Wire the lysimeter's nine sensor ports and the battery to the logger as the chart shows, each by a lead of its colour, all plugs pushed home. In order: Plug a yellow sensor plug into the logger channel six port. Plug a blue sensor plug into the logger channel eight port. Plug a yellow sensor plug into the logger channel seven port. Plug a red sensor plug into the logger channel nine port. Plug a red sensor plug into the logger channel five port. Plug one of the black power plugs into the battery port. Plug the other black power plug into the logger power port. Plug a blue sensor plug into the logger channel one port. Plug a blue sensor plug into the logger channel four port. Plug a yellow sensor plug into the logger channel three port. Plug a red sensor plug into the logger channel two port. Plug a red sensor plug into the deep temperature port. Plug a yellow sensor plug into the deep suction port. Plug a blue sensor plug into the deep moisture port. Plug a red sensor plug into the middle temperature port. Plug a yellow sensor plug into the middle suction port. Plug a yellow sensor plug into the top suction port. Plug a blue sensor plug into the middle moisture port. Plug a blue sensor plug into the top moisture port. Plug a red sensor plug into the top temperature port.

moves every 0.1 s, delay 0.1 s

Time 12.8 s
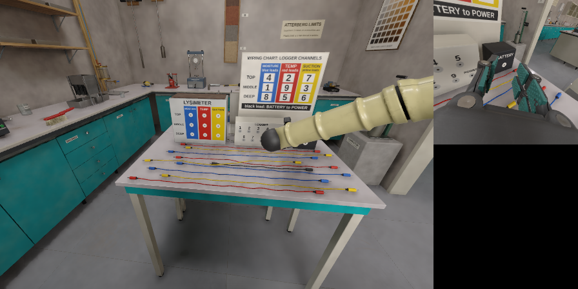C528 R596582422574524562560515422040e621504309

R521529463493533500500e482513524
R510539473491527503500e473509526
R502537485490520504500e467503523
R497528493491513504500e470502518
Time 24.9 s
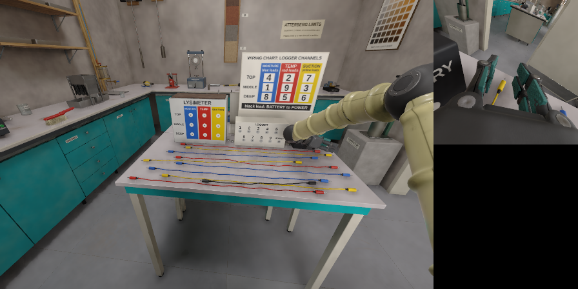C528 R647601438593534513514500401041e601516330

hold
hold
hold
R501509498500500500485
R502518497
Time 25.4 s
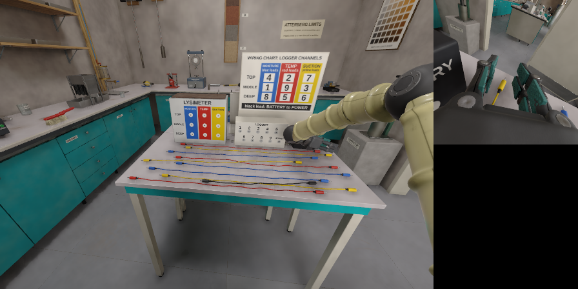C528 R647601438593534513514500401041e601516330

R501520498
R500515499
R499509499
R500506499
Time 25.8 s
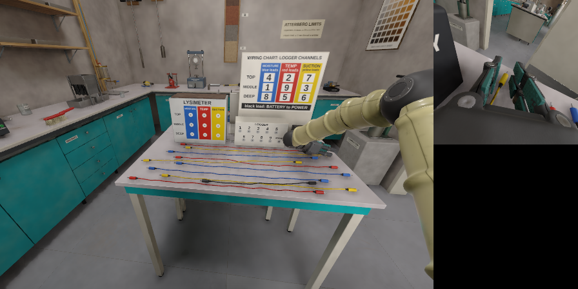C528 R647608437593534513514500401026e602519331

hold
hold
hold
R500502500499501500474
hold
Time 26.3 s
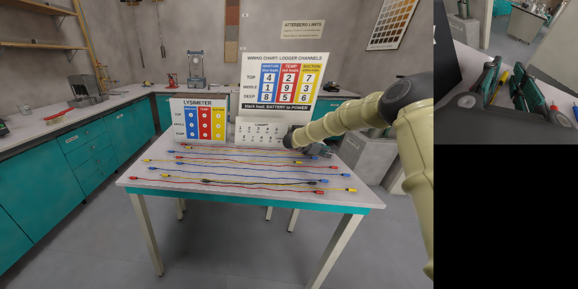C528 R647609437593534514514500401026e602520332

hold
hold
hold
hold
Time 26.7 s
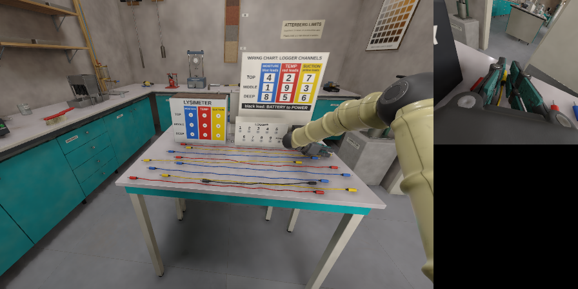C528 R647609437593534513514500401012e602520332

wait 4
R498486493
R493470486500499501500
R481461475500494501500
R469464465500489500500
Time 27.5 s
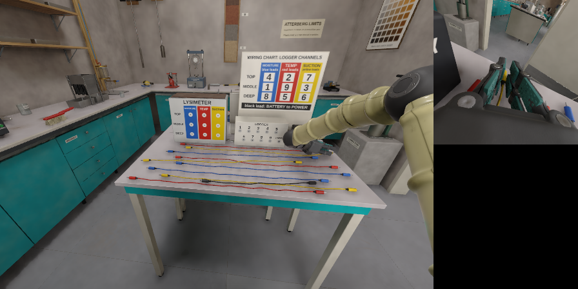C528 R646604434593534514515500401012e602515328

R461469462500485500500
R455474466499482500500
R447483480499479501500
R439493494499478501500e490477479
